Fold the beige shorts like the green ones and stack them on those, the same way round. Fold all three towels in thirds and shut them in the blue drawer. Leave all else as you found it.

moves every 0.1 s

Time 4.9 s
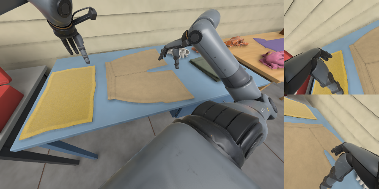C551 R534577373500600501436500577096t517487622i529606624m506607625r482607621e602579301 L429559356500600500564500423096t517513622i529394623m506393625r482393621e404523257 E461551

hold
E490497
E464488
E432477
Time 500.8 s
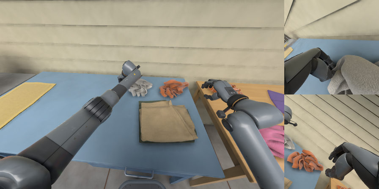C543 R581584349494574567494433574030t517523624i526570624m506570625r485570621e601611224 L462625415508600503578495437003t516465624i524444625m506448626r487445621e454578310 E500543

Lt500499499i499507499m500503498r500505500
L500504499i499508498r500505500
Lt502486496i499509496m500506497r500504500
Lt503474491i499513494m500509496
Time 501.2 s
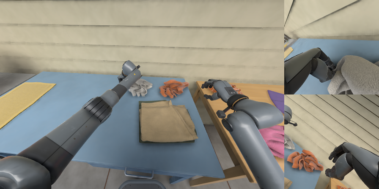C543 R581584349494574567494433574030t517523624i526570624m506570625r485570621e601611224 L462625415508600503578495437002t516467624i524448625m506449625r487451621e454578310 E500543

Lt504466487i499517492m500512495
Lm500512494r500501500
hold
Lt504469486i498519491
hold
L499500500
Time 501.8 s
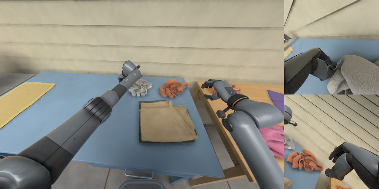C543 R581584349494574567494433574030t517523624i526570624m506570625r485570621e601611224 L462624415508600502578495437000t516464624i524446625m506448626r487453621e454578310 E500543

L499494500501500501500
L500484500502501502500m500513493
L501474498503502504500
L502468496503505504500
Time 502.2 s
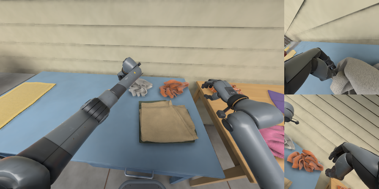C543 R581584349494574567494433574030t517523624i526570624m506570625r485570621e601611224 L463616414504600506576500435000t516464624i524446625m506448626r487453621e451579310 E500543

L502468495504508504500
L502469493504510503500
L502469491504511503500
L502470489504511504500
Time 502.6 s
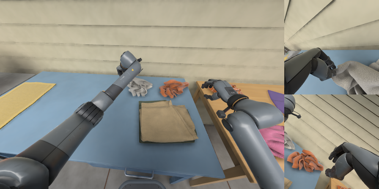C543 R581584349494574567493433574030t517523624i526570624m506570625r485570621e601611224 L463603412501599511565508425000t516463624i524446625m506448627r487453621e444583308 E500543

L502471487504510504500t504469486
L502471486504511504500
L501471485504511503500
L500472484504511502500e482504496
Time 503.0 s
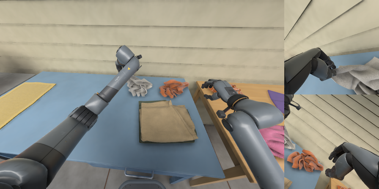C543 R581584349494574567494433574030t517523624i526570624m506570625r485570621e601611224 L464590406498598518552516416000t517463624i524446626m506448627r487453621e438587306 E500543

L500472484504512501500
L499473483504513501500
L499474481505514500500
L499474480505514500500
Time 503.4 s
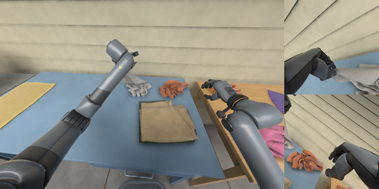C543 R581584349494574567494433574030t517523624i526570624m506570625r485570621e601611224 L464579398502597525534523409000t517463624i524446626m506448627r487453621e430590304 E500543

L498475479504513500500
L499476478504513499500
L498477478504513499500
L498477477504513500500i498520491
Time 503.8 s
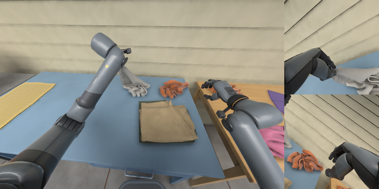C543 R581584349494574567494433574030t517523624i526570624m506570625r485570621e601611224 L464568389508595531516529406000t517463624i524446626m506448626r487453621e424592301 E500543

L497478476504513500500
L497479475504512499500
L497480475504512499500
L498482477504511500500
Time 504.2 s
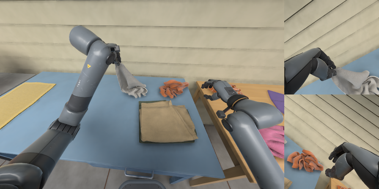C543 R581584349494574567493433574030t517523624i526570624m506570625r485570621e601611224 L463559379514593535498536407000t517463624i524445626m506448626r487453621e420594298 E500543

L498487482503508500500
L499492489501505500500
L500497496500503500500
Le496499500
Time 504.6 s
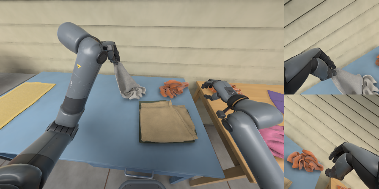C543 R581584349494574567494433574030t517523624i526570624m506570625r485570621e601611224 L463556375517592536492538408000t517463624i524445626m506448626r487453621e418595297 E500543

hold
L499500500
hold
hold
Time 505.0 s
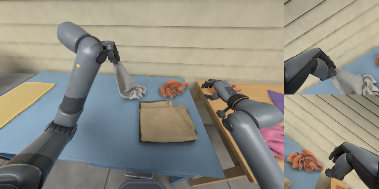C543 R581584349494574567494433574030t517523624i526570624m506570625r485570621e601611224 L463556375517592536492537408000t517463624i524445626m506448626r487453621e417594297 E500543

hold
hold
hold
hold
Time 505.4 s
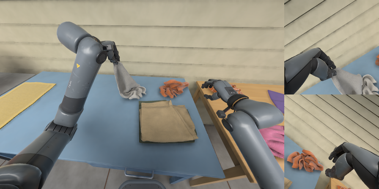C543 R581584349494574567494433574030t517523624i526570624m506570625r485570621e601611224 L463556375517592536492537408000t517463624i524445626m506448626r487453621e417594297 E500543

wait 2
R500498500 L500498499
R500495500e500495500 L500495499e500496500
R500491500e499491500 L500491500e500491499
R500487500e499486499 L500487500e500487499
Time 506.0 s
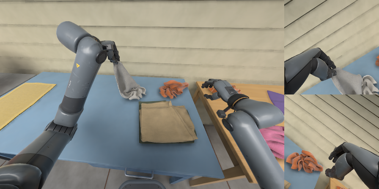C543 R581584349494574567494433574030t517523624i526570624m506570625r485570621e601611224 L463556375517592536492537408000t517463624i524445626m506448626r487453621e417594297 E500543

R500484499e500483499 L500484500e500484499
R500480499e500481500 L500480500e500481500
R500476500e501479502 L500476500e500477502
R499473500e503477503 L500473499e501475503
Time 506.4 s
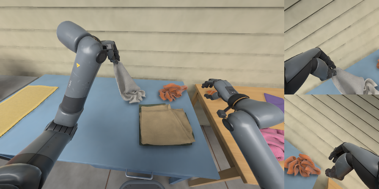C543 R581583349494574567494433574030t517523624i526570624m506570625r485570621e601611224 L463555375517592536492537408000t517463624i524445626m506448626r487453621e417594297 E500543

R499476500e502478501 L500476499e500477501
R500478500e500479500 L500478500e500479500
R500479500e499479500 L500479500e500479500
R500479500e499479499 L500479500e500479500
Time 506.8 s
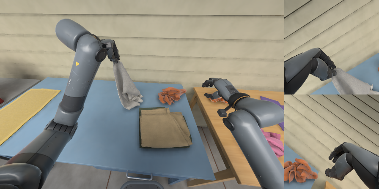C543 R581582349494574567493433574030t517523624i526570624m506570625r485570621e602611225 L463554375517592536492537408000t517463624i524445626m506448626r487453621e418593298 E500543

R500480500e500479499 L500479499e500479500
R500479499e500479500 L500478499e500479500
R500479499e500480500 L500479500e500479500
R500481500e499480500 L500481500e500481499
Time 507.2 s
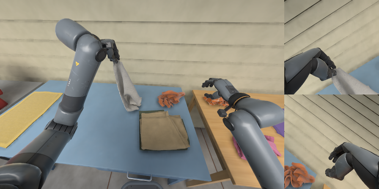C543 R581582349494574567493433574030t517523624i526570624m506570625r485570621e602611225 L463554375517592536492537408000t517463624i524445626m506448626r487453621e418593298 E500543

R500480500e500479500 L500480500e500480500
R500480500e500480500 L500479500e500480500
R500478500e500480501 L500478500e500479501
R500479500e500479500 L500479499e500479500
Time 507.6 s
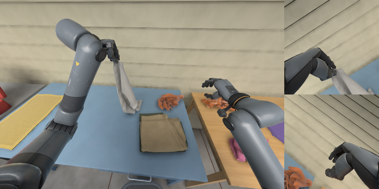C543 R581582349494574567494433574030t517523624i526570624m506570625r485570621e602611225 L463554375517592536492537408000t517463624i524445626m506448626r487453621e418593298 E500543

R500478500e500479500 L500478499e500479500
R500479499e500479499 L500479500e500480499
R500479499e500479500 L500479500e500479500
R500481500e500480500 L500481500e499481499
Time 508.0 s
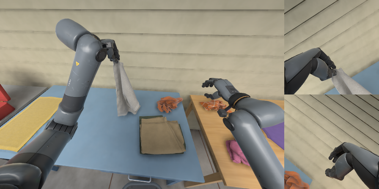C543 R581582349494574567494433574030t517523624i526570624m506570625r485570621e602611225 L463554375517592536492537408000t517463624i524445626m506448626r487453621e418593298 E500543

R500480500e500480500 L499480500e500480500
R500479500e500480500 L499479500e500479500
R500479500e500480500 L500479499e500480500
R500480500e499480500 L500480499e500480500
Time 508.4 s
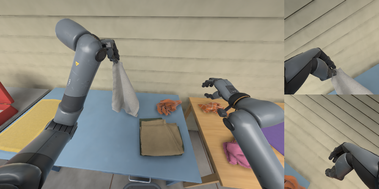C543 R581582349494574567493433574030t517523624i526570624m506570625r485570621e602611225 L463554375517592536492537408000t517463624i524445626m506448626r487453621e418593298 E500543

R500480500e499480499 L500480500e500480499
R500479500e500479500 L500478500e500479500
R500479499e500479500 L500479500e500479500
R500480499e500480499 L500479500e500480500
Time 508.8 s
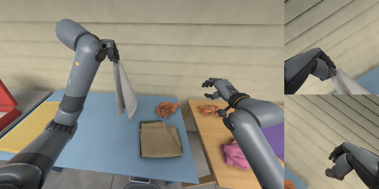C543 R581582349494574567493433574030t517523624i526570624m506570625r485570621e602611225 L463554375517592536492537408000t517463624i524445626m506448626r487453621e418593298 E500543

R500480500e500480500 L500480500e500480500
R500483500e499481499 L500482499e499482498
R500486500e497481497 L500486499e499484496
R500491500e498487497 L500490500e499489497
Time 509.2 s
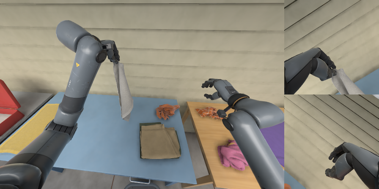C543 R581584349494574567494433574030t517523624i526570624m506570625r485570621e601611224 L463556375517592536492537408000t517463624i524445626m506448626r487453621e417594297 E500543

R500495499e499494499 L500494500
R500498500
hold
hold
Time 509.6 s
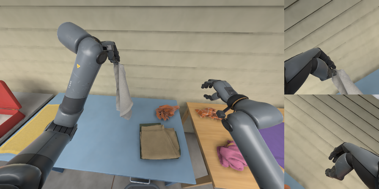C543 R581584349494574567494433574030t517523624i526570624m506570625r485570621e601611224 L463556375517592536492537408000t517463624i524445626m506448626r487453621e417594297 E500543

hold
hold
hold
hold
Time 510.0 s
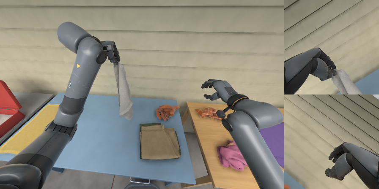C543 R581584349494574567494433574030t517523624i526570624m506570625r485570621e601611224 L463556375517592536492537408000t517463624i524445626m506448626r487453621e417594297 E500543

hold
hold
hold
hold
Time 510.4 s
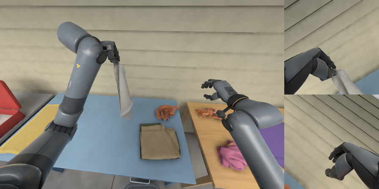C543 R581584349494574567494433574030t517523624i526570624m506570625r485570621e601611224 L463556375517592536492537408000t517463624i524445626m506448626r487453621e417594297 E500543

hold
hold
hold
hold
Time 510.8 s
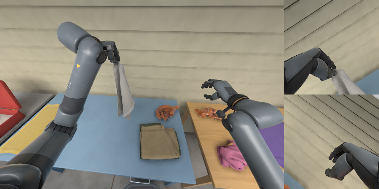C543 R581584349494574567494433574030t517523624i526570624m506570625r485570621e601611224 L463556375517592536492537408000t517463624i524445626m506448626r487453621e417594297 E500543

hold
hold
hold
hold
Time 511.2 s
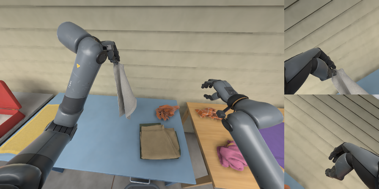C543 R581584349494574567494433574030t517523624i526570624m506570625r485570621e601611224 L463556375517592536492537408000t517463624i524445626m506448626r487453621e417594297 E500543

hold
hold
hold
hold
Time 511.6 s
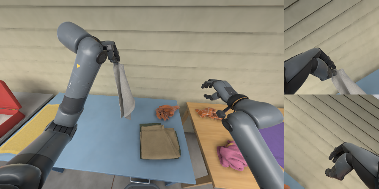C543 R581584349494574567494433574030t517523624i526570624m506570625r485570621e601611224 L463556375517592536492537408000t517463624i524445626m506448626r487453621e417594297 E500543

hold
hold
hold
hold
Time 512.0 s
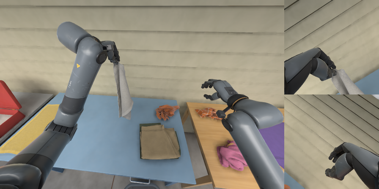C543 R581584349494574567494433574030t517523624i526570624m506570625r485570621e601611224 L463556375517592536492537408000t517463624i524445626m506448626r487453621e417594297 E500543

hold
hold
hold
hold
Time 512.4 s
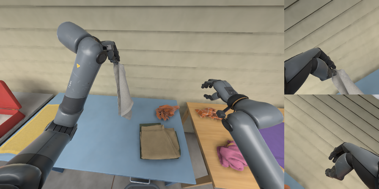C543 R581584349494574567494433574030t517523624i526570624m506570625r485570621e601611224 L463556375517592536492537408000t517463624i524445626m506448626r487453621e417594297 E500543

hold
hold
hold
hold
